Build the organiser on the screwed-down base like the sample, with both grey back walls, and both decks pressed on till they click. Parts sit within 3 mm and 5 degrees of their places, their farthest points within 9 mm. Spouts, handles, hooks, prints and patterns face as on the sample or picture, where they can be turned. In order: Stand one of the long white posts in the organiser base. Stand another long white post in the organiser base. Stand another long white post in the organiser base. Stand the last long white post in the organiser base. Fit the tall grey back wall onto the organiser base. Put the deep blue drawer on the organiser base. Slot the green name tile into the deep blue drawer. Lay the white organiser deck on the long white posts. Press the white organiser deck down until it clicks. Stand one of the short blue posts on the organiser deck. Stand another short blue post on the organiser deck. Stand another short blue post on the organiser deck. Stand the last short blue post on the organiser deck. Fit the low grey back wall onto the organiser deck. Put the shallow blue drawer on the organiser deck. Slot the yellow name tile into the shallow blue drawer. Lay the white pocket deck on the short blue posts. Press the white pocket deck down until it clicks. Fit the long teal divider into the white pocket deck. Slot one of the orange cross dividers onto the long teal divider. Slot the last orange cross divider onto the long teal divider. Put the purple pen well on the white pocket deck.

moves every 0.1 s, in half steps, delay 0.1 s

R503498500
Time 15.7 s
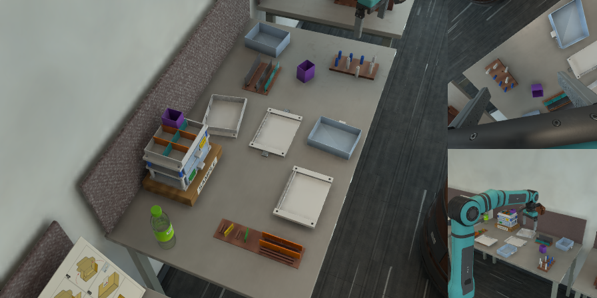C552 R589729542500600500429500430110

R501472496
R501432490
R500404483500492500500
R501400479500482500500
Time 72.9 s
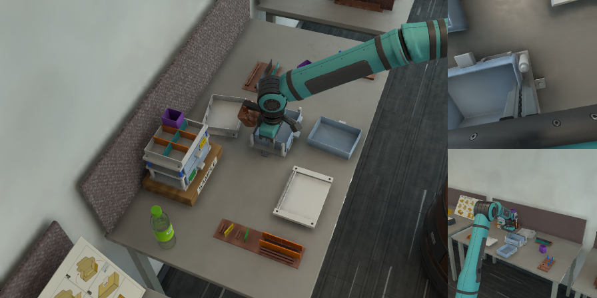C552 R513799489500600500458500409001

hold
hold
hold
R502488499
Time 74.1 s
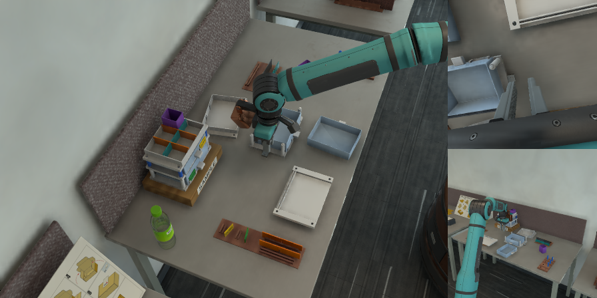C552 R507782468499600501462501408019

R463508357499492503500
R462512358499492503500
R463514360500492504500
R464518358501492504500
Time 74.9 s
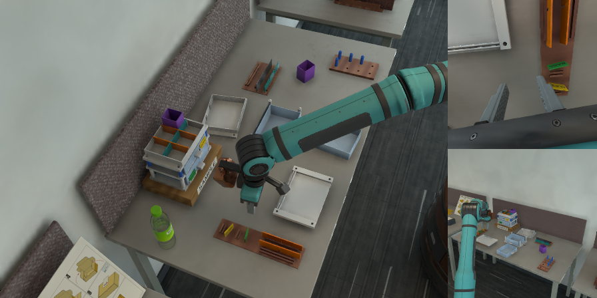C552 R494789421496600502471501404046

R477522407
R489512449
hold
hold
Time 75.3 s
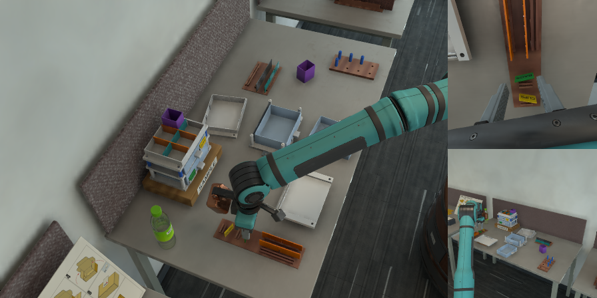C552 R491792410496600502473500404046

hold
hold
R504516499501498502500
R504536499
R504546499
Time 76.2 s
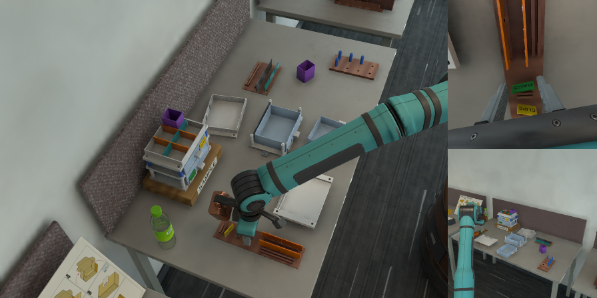C552 R492800409495600502474500403046

hold
R502498499500498500487
hold
hold
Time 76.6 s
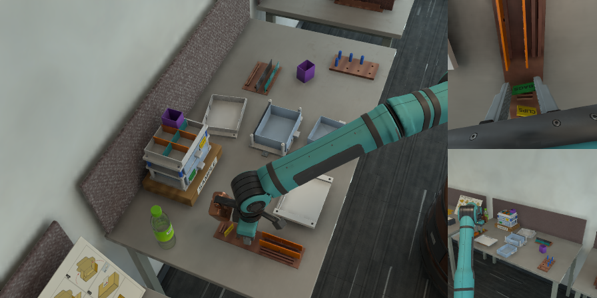C552 R492801409495600502474500403037

hold
R502492499500500500496
R502464501
R504432505
R516410527500502500500
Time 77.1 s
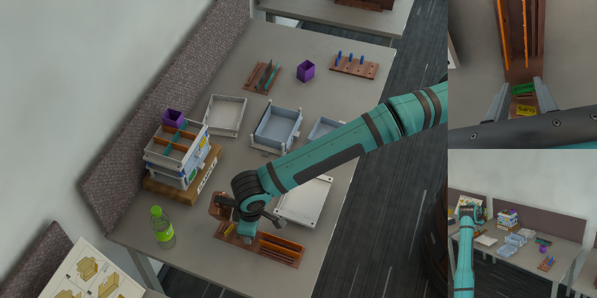C552 R492797409495600502475500403037

R530408556500504500500
R545422587500506500500
R553438607500506500500
R560454620500508500500
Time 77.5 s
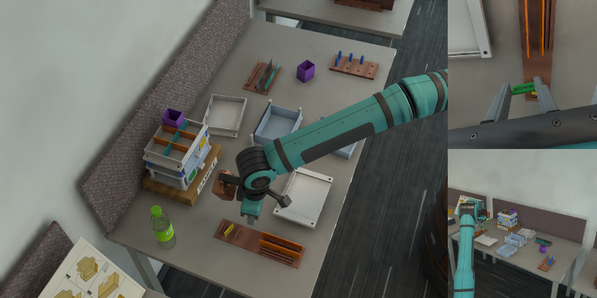C552 R497784421495600501472500404037

R563462623500508500500
R564468624500508500500
R565470626500508500500
R566472625502508499500
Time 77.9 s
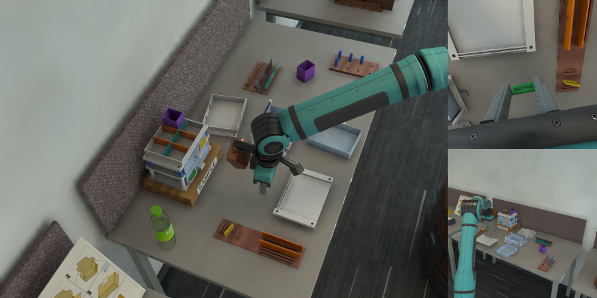C552 R507778441495600501468499405037

R566476627502508499500
R566478627502508499500
R565484627500508500500
R565494627500508500500
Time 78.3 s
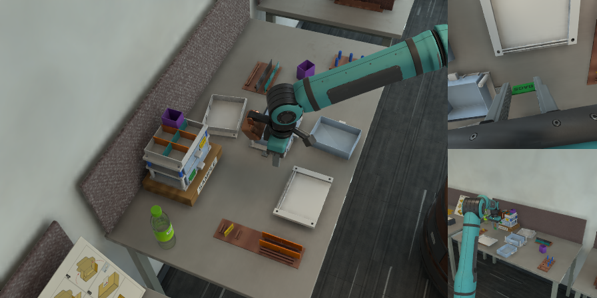C552 R518775462495600502463500407037

R564506625502508499500
R562524621502508499500
R557546611
R542576580500504500500
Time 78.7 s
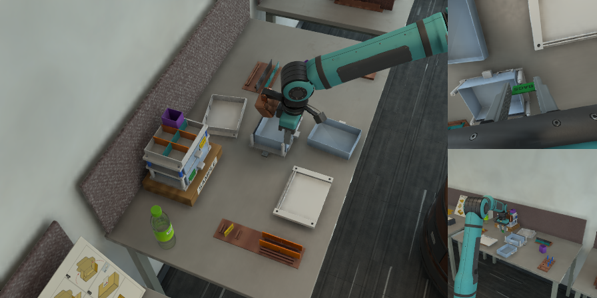C552 R528779482495600502459500409037

R526594547
R512578521
hold
R504512503
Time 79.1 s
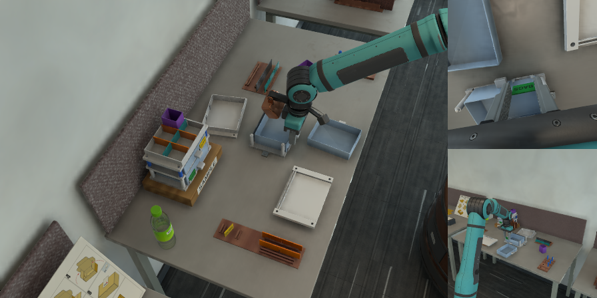C552 R531792488496600502458500409037

hold
hold
hold
R496502502502502499500
R491508504501502502500
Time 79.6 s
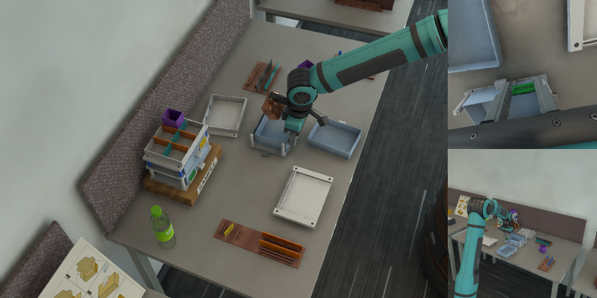C552 R531792489495600502458500409037

R491514504493502512500
R496514502484502521500
R501512502484500521500
R503510501489500514500
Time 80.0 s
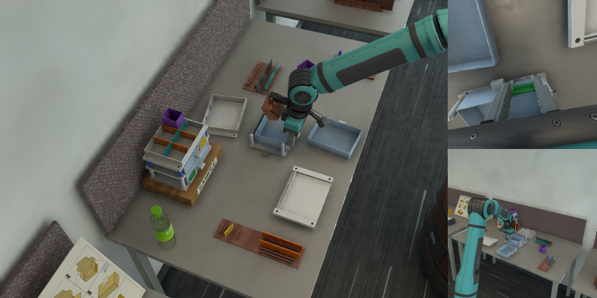C552 R529795489487599496458491410037

R501506502
R504504504501500502500
R504502503513500494500
R503506501521500489500
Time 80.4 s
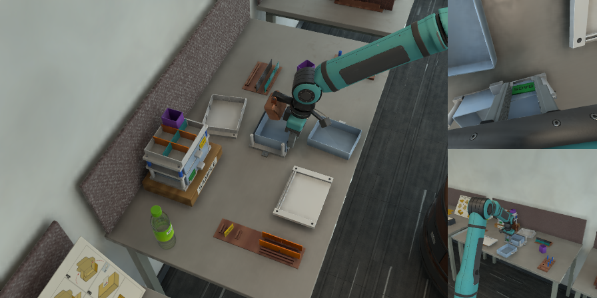C552 R530797490485599496458490410037

R500512496522500489500
R502516495
R503512496
hold
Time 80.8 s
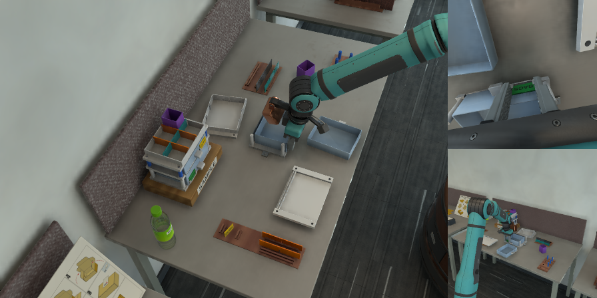C552 R529799489490599505458500409037

hold
R502500499500500500510
R502500499500500500504
hold
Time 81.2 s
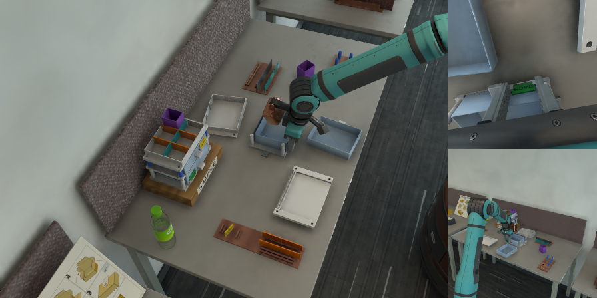C552 R529799489490599505458501409041

hold
R503488501
R503450501
R504410496
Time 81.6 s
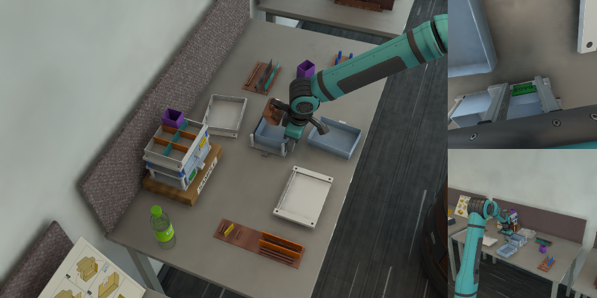C552 R529798489490599505458501409041

R515408463499500498500
R529432428497500495500
R542474395495500489500
R549502378494502487491
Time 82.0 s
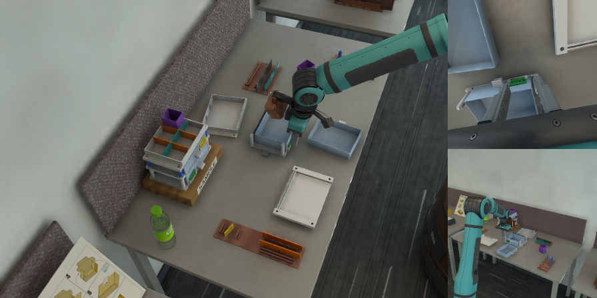C552 R533786480492600504458500409041

R552516370494500487500
R550520374494500487500
R538514409
R523508450
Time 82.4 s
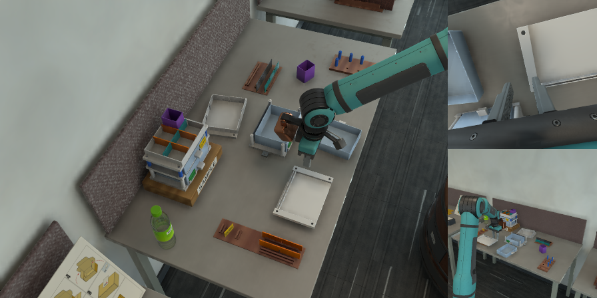C552 R541789460499600501458501409032

hold
hold
hold
R502518499498502501500
R502536499
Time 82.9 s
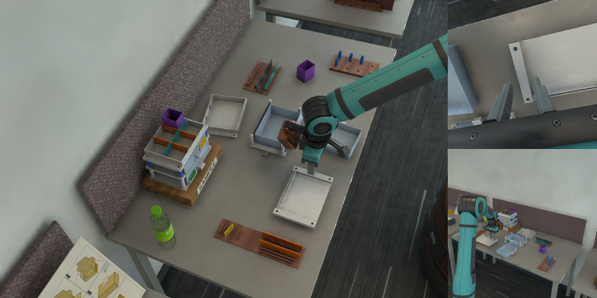C552 R542790458500600501458501409032

R502546499
R502540499
R502524499
R502512499
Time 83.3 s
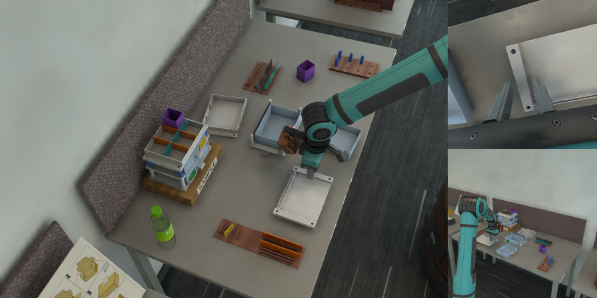C552 R541797457500600500457500410032

hold
R503500501
R503500501500500500468
hold
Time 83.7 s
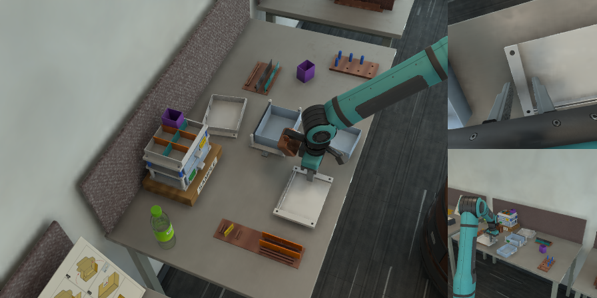C552 R542798457500600500457500410032

hold
hold
R502492499
R502464499
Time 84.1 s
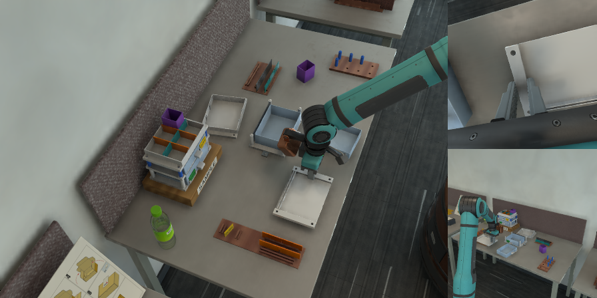C552 R542799457500600500457500410017

R500432504
R494412534
R485410571498500501500
R479422605
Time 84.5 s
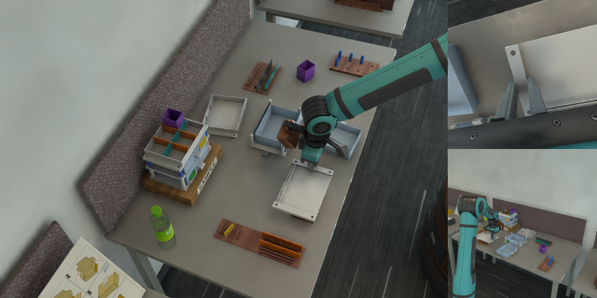C552 R541787462500600500457500410017

R472436624
R471456635
R469476641
R471492644
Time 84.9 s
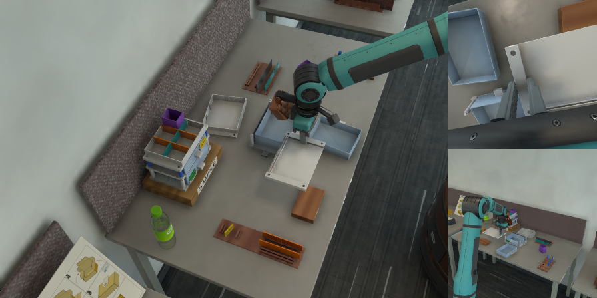C552 R536779483500600499457499410017

R471502644
R471510644501498502500
R471518644
R469522642
